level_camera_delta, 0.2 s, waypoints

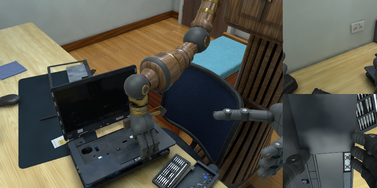R 6 671 541, 8 98 -17, 49 -19 -85, 60, tips 0 -39 145, 23 38 146, 0 38 147, -23 38 147. L 192 352 309, -96 7 -26, -24 19 95, 126, tips 0 76 145, 23 -74 147, 0 -74 147, -23 -74 147. Camera 1513, 0 63 78, 100 0 0

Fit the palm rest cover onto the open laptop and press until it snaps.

R500501501500500500485t500529492i500484497m500484497r500484497 L500500500
